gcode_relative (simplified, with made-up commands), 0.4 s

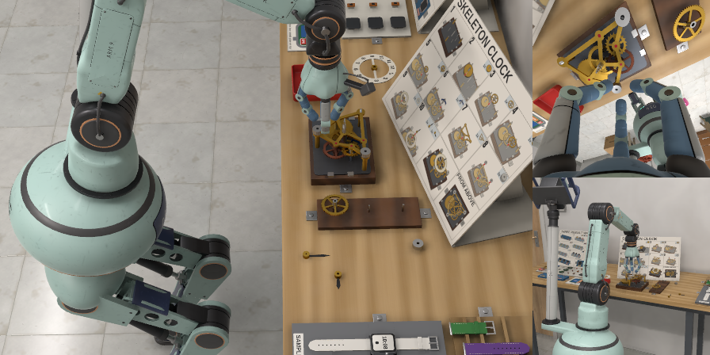R 394 -22 123, 1 -1 -100, -88 -48 0, 29, tips 0 -22 146, 20 12 146, -19 11 146. Base. Camera 302 -1231 1315, -2 66 -75, 100 -2 -4

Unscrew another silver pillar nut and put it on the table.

G91 G1 X-10.4 Y14.2 Z-38.2 A0.3 B0.2 C-11.6 S23.4
M100 (thumb) 0.0 5.1 0.0
M100 (index) -3.6 -2.3 -0.3
M100 (middle) 4.0 -1.9 -0.1
